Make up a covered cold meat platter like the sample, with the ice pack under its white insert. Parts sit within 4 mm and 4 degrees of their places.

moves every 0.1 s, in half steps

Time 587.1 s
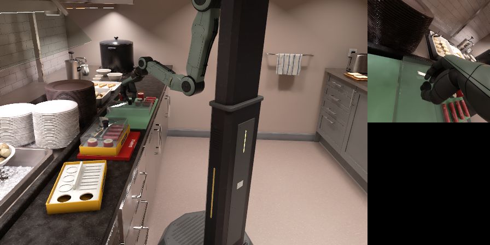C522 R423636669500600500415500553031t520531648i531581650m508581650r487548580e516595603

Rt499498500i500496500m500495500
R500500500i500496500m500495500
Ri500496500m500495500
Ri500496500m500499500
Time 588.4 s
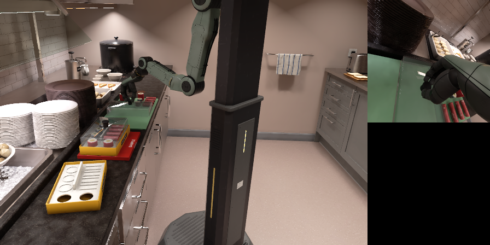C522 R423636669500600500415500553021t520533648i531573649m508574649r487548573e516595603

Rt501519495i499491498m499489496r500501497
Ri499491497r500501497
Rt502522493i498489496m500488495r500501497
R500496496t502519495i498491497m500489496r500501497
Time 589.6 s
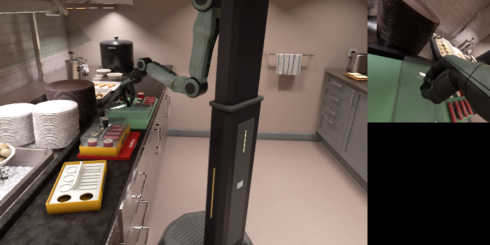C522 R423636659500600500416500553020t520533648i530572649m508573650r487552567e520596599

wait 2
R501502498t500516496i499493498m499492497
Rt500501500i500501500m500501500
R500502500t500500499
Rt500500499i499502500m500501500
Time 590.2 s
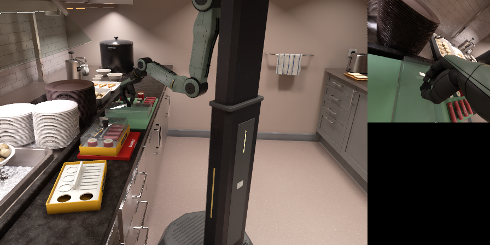C522 R423636659500600500416500554023t520531649i531573650m508574650r487552567e520596599

Rm500501499
Rt499500500i499502499
Rt500496500i500506499m500506499r500500501
Rt500495501i500510500m500510500r500498505
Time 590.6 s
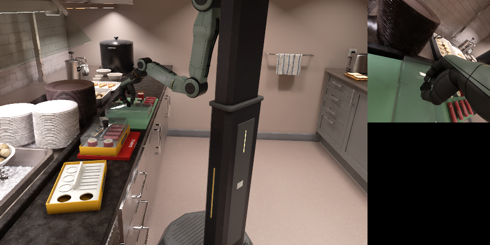C522 R423636659500600500415500553030t520528648i530577649m508578649r487552568e520596599

Rr500499506
Rt500500501i500504501m500504501r500499506
Rt500503500r500499506
Rm500499500r500498505
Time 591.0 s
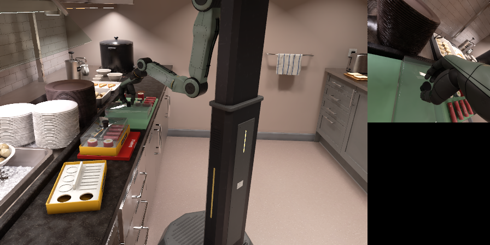C522 R423636659500600500415500553037t520528649i530584650m508584650r487550576e520596599

Rr500498504
hold
hold
R500482500r500500501
R501466503
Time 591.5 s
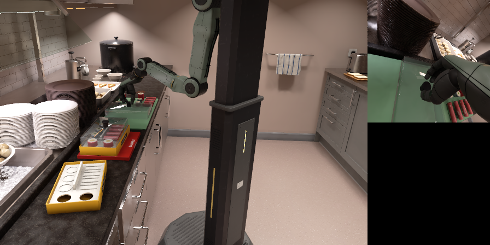C522 R423634659500600500415500553036t520528649i530583650m508584650r487548579e520596599

R505464515500506500500
R510470530498512499500
R518486551498522499500
R524504571501530498500
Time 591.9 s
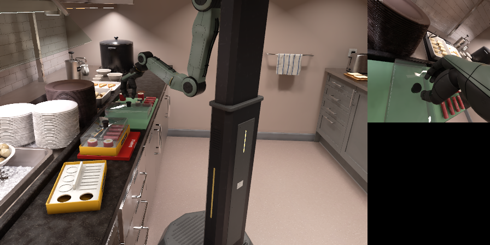C522 R425628666500600500421500561036t520529649i530583650m508584650r487548580e518595602

R529516583501534498500
R529520586500536500500
R531520587502536501500
R533518588503536499500
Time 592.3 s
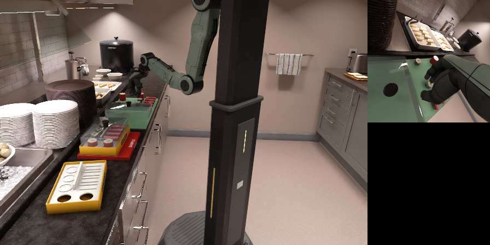C522 R432632685500600499440501580036t520529649i530583650m508584650r487548580e515594606

R533514591503536499500
R534512589501536498500
R534512589501536498500
R532512590503538499500
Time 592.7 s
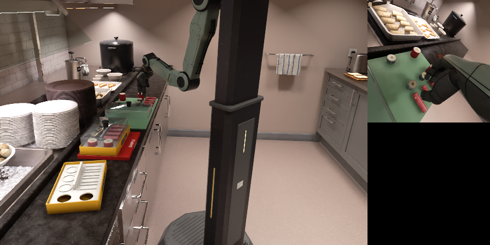C522 R439635705501600499465501593036t520529649i530583650m508584650r487548580e510592615

R532516593503538499500
R531520592503536499500
R526522584502532501500
R519520573502528501500
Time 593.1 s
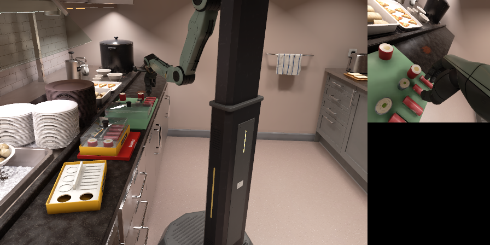C522 R446640724500600499491501600036t520529649i530583650m508584650r487548580e505587626

R513516555503520499500
R506512536503512499500
R501506517502506501500
hold
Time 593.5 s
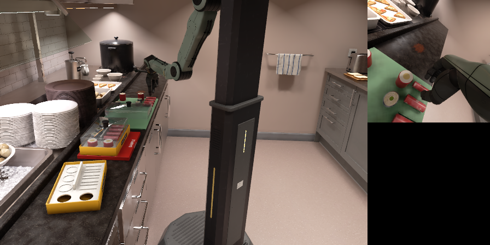C522 R448642734499600499502501600036t520529649i530583650m508584650r487548580e502583633

R500500500501500498500
hold
hold
hold
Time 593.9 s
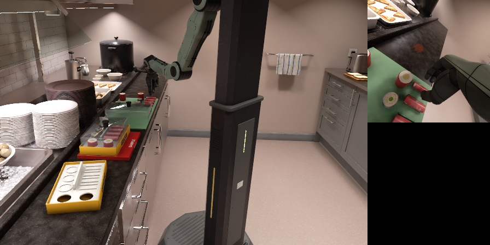C522 R448642734500600500502500600036t520529649i530583650m508584650r487548580e501583633

hold
hold
R498500499
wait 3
R500512500t499503500i500495500m500497500
R498526499t500503500i500497500m500499500
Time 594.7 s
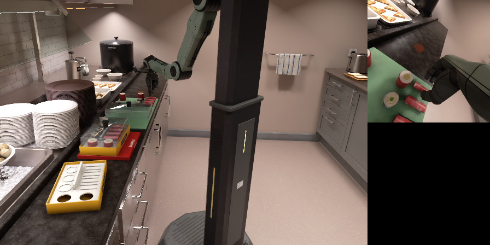C522 R448643733500600500502500600034t520529649i530583650m508583650r487548580e501583633

R498532499t501513497i500493498m500494498r500500498
R498530499t500502500i500499500m500498500r500501500
R499526497t500503499i500497499r500501500
R501518498t500508498i499494499m500496499r500500498
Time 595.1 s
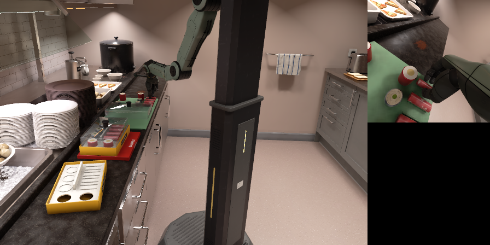C522 R447650733500600500502500600024t520535648i530578650m508580649r487549579e501583633

R500510500t500498500i501500500m500501500r500499500
R500502500t500503500i500499500m500497499r500500499
R500500500500498500500t499493502i501504501m500502501r500500502
R500500500
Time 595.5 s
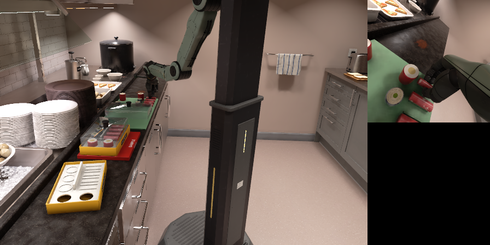C522 R447651733500600500502500600020t520537648i531576649m508578649r487549578e501583633

Rt499496501
Rt500501500i500498500m500499500
Rt500505500i500495500m500496500
Rt500505500i500495500
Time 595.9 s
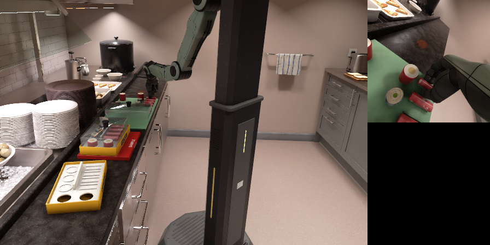C522 R447651733500600500501500600023t519535649i531577650m508578649r487549580e501583633

Rt500504500i500495500m500496500
Rt500504500i499500500m500496500
Rt500499500m500496500
Rt500502499i499497499m500500499
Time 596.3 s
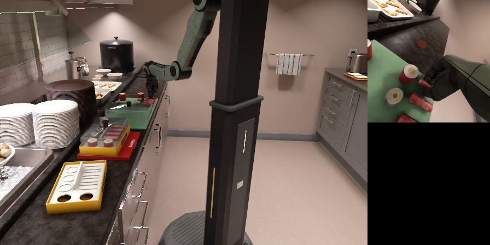C522 R447651733500600500501500600018t519537649i530575650m508574650r487549580e501583633

Rt500504499i500495499m500499499r500500497
Rr500500496
hold
Rr500500497
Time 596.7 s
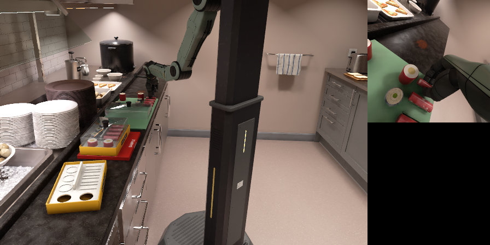C522 R447651733500600500501500600017t519538649i531574650m508574649r487549576e501583633

Rr500501497
hold
R500498500t501504499r500501498
R501480498
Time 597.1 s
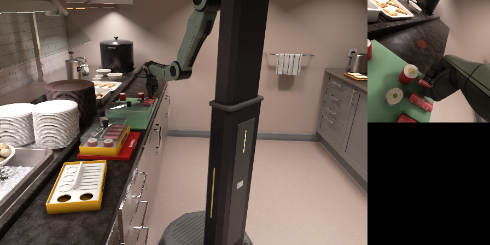C522 R447651733500600500501500600016t519538649i531574650m508574649r487550573e501583633

R500462496
R505454480500492500500
R514456457498482499500
R521466431498474499500
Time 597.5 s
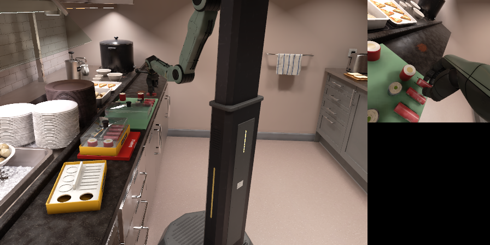C522 R449641727500600500492500600016t519538649i531573650m508574649r487550573e505586628

R524474411498466499500
R523482397498458499500
R518484382497452498500
R510484370497450498500
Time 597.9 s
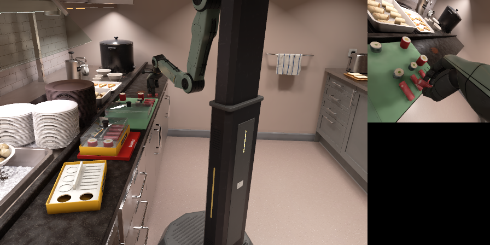C522 R454636703502600500461501592016t519538649i531573650m508574649r487550573e517594611

R494482368496448500500
R483480370496448500500
R475478372496448500500
R469478371496448500500
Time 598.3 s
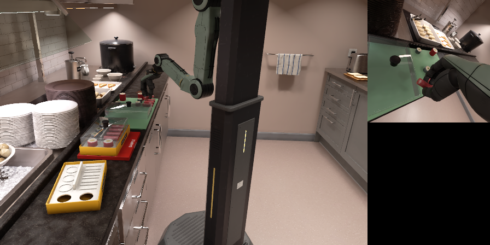C522 R450632674503600500428502570016t519538649i531573650m508574649r487550573e527596595

R466480371496450500500
R469482371496448500500
R472482370494446499500
R475484369494446499500
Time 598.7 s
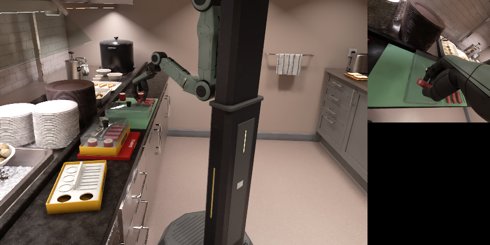C522 R444627645504600500407504537016t519538649i531573650m508574649r487550573e534596589

R479486370494444499500
R483486367494444499500
R486486367496444500500
R488486366497446501500
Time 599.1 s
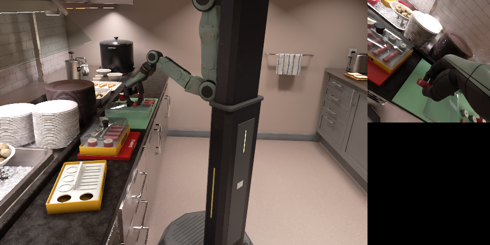C522 R440624616506600501400506495016t519538649i531573650m508574649r487550573e539596588

R491486365497446501500
R491488365496444500500
R488488366494444501500
R487488368496446502500
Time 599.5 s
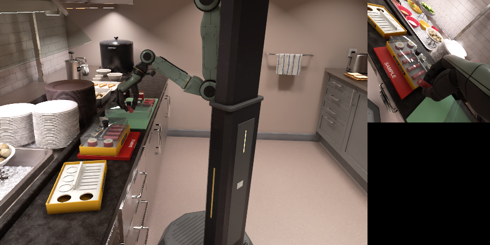C522 R438621587505600502411505455016t519538649i531573650m508574649r487550573e539596590

R488490366495448504500
R487494365493448503500
R484498366494446501500
R479502365494446501500
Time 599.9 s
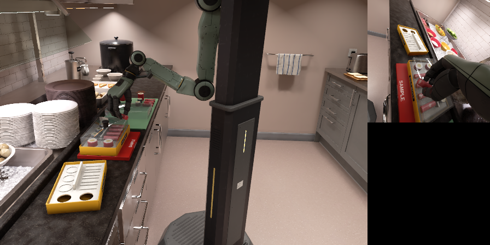C522 R435620558502600502435503424016t519538649i531573650m508574649r487550573e529596592

R478506367494448501500
R476510368494448501500
R473514368497450501500
R472518370497452501500
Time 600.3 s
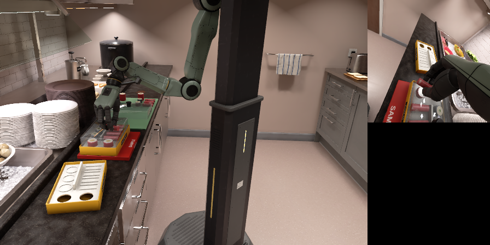C522 R429623529501600502469503405016t519538649i531573650m508574649r487550573e512594586

R470520373496452500500
R470524381494454501500
R472526393496460502500
R474530404497464501500
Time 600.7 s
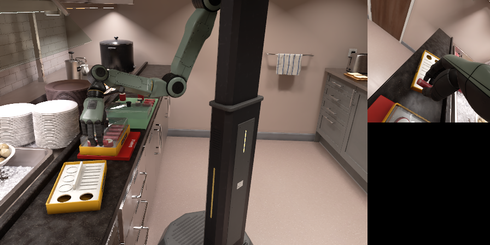C522 R423628504500600502502502400016t519538649i531573650m508574649r487550573e494588574

R479538419497470501500
R483546436497476501500
R491546461497486501500
R495538485
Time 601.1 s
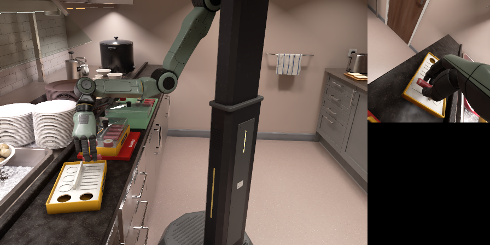C522 R420638492501600501517501401016t519538649i531573650m508574649r487550573e484581565

R499524497
hold
hold
hold
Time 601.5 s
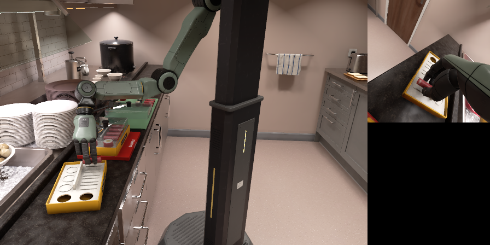C522 R420640492500600500517500401016t519538649i531573650m508574649r487550573e484581565

hold
R500514500
R501526503500502500500t502504499
R501526503
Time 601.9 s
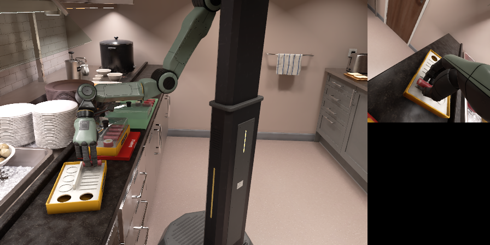C522 R420644492501600500516500401016t520538649i531573650m508574649r487550573e484581565

R502520501
R500510500499502502500
R500504500
R500500500500500500500
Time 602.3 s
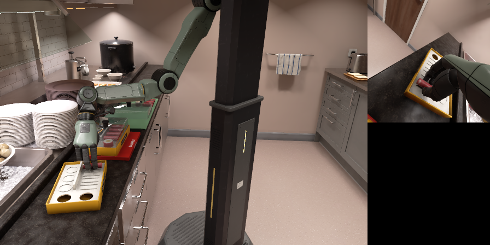C522 R420646492500600500515500401016t520538649i531573650m508574649r487550573e484581565

hold
Rt501503499i499498499
Rt500501500i500499500m500499500
Rt500499500i500501500m500501500
hold
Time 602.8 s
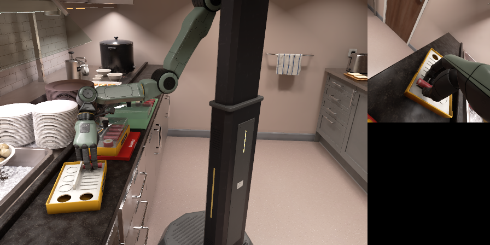C522 R420646492500600500515500401018t520537649i531574650m508574649r487550573e484581565

Rt500499500i500501500m500502500
Rt500499500i500501500m500502500
Rt500497500i500503500m500503500
Rm500501500
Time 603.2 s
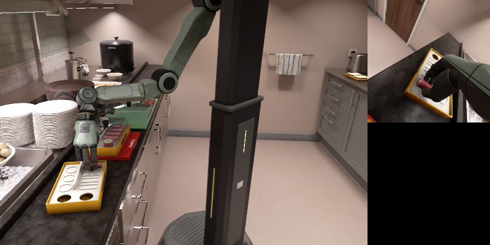C522 R420646492500600500515500401022t520535649i531576650m508577649r487550573e484581565

Ri500503500r500499502
Ri500501500r500499504
Rm500501501r500499505
Rr500500504
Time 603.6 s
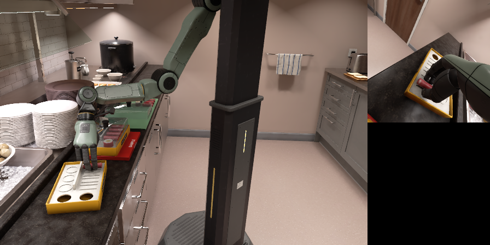C522 R420646492500600500515500401025t520534649i531578650m508578650r487549577e484581565

Rm500501500r500500503
hold
hold
Rr500500501
hold
R502500501
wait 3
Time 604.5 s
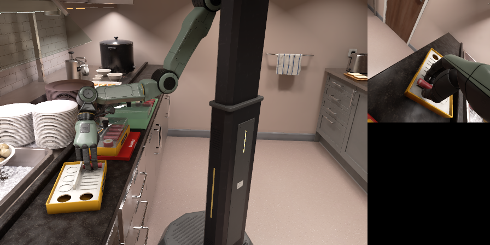C522 R420646492500600500515500401025t520534649i531578650m508578650r487549580e484581565

R500480500
R501460503
R501446517500508500500
R504444535500516500500
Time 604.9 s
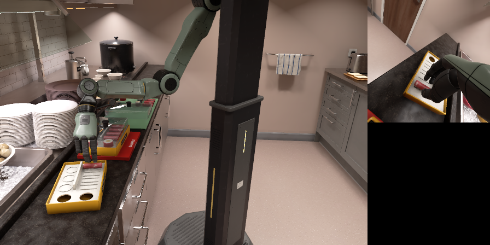C522 R421637495500600500511500401025t520534649i531578650m508578650r487549580e486583566

R506450560500524500500
R505456580498532499500
R505460595498540499500
R507464607499546502500
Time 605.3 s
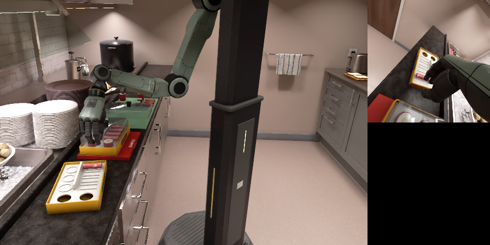C522 R422627513499600498485498401025t520534649i531578650m508578650r487549580e496589577

R509468618499550502500
R511470624500552500500
R510472628503552499500
R509476630503552499500
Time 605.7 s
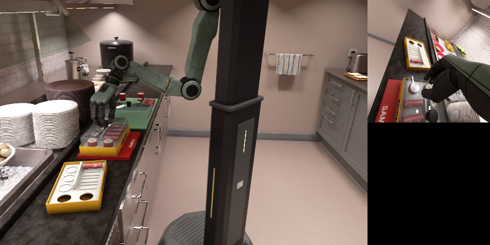C522 R424620540498600498448497415025t520534649i531578650m508578650r487549580e512595587

R509480630502552501500
R512486629503554499500
R514492630503554499500
R514498630503554499500
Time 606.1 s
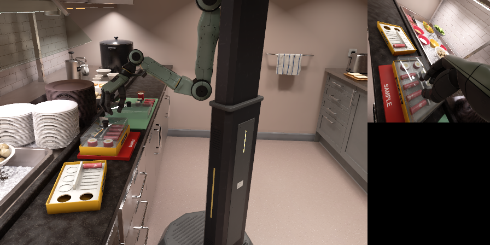C522 R426617569497600499419497442025t520534649i531578650m508578650r487549580e527596592

R514504630504554498500
R514512630505554496500
R515518629505556496500
R515522629504556498500
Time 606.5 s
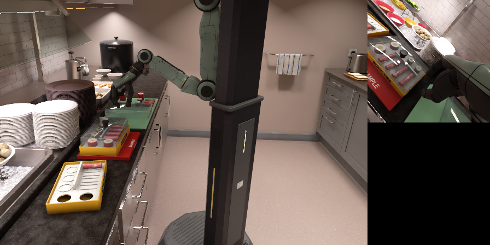C522 R430619597499600500402499480025t520534649i531578650m508578650r487549580e535596591

R517524630504556498500
R518528631504556498500
R519528629504556498500
R518528628504556498500
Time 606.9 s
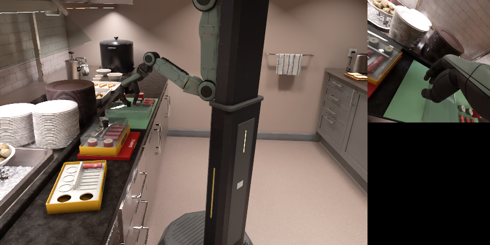C522 R434625626501600500402501522025t520534649i531578650m508578650r487549580e537596589

R517526630504556498500
R518524631504556498500
R518522631503554499500
R518522631503554499500
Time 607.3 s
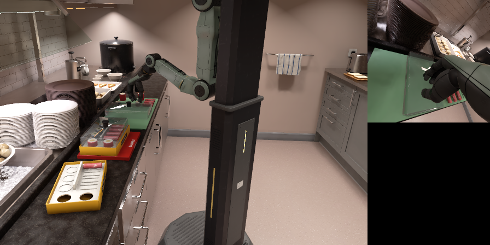C522 R438630654502600499420502560025t520534649i531578650m508578650r487549580e532596591

R518522631503554499500
R519524629503554499500
R519524629503554499500
R517524630504552500500
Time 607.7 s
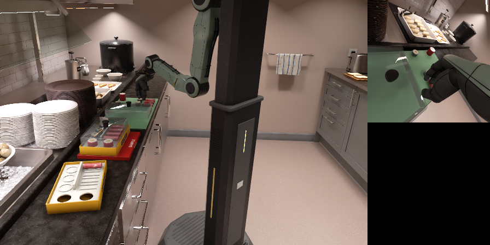C522 R442635682502600498450502587025t520534649i531578650m508578650r487549580e522596600

R517524630504552500500
R519524629503552499500
R519522622503550499500
R517520607504544500500
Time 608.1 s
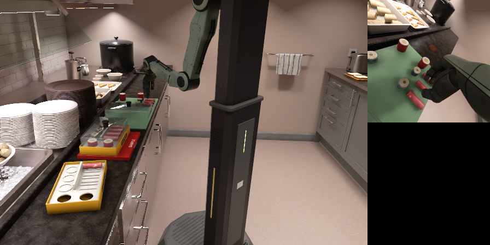C522 R446640709501600498486502599025t520534649i531578650m508578650r487549580e511592614

R513516586504534500500
R509510562503524502500
R506506539502516501500
R504504517503508499500
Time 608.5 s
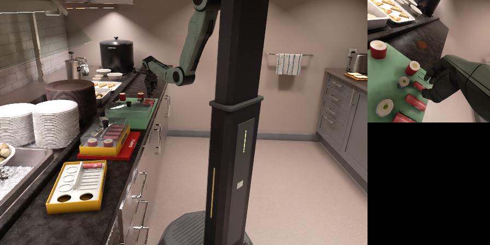C522 R447642721500600499502501600025t520534649i531578650m508578650r487549580e505588624

hold
hold
R502500501
hold
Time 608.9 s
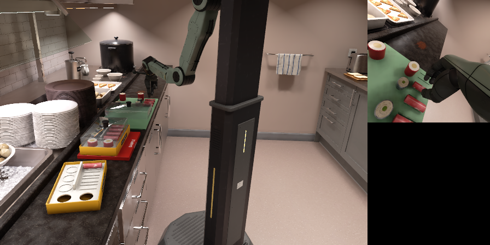C522 R448642721500600500502500600025t520534649i531578650m508578650r487549580e505588624

hold
hold
R498512499
R498526499
R500532500
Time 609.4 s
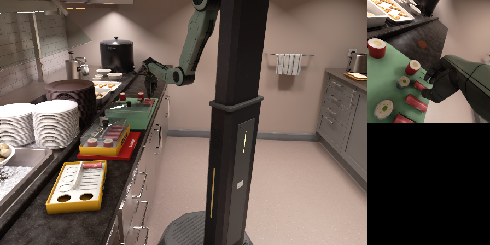C522 R447645721500600500503500600025t520534649i531578650m508578650r487549580e505588624

R500532500500498500500
R500526500
R501520498
hold
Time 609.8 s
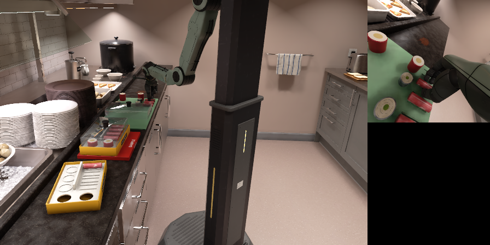C522 R447651721500600500502500600025t520534649i531578650m508578650r487549580e505588624

R500502500
hold
R500500500
Rt500502500i500497500m500499500
Rt500505500i500494500m500495500
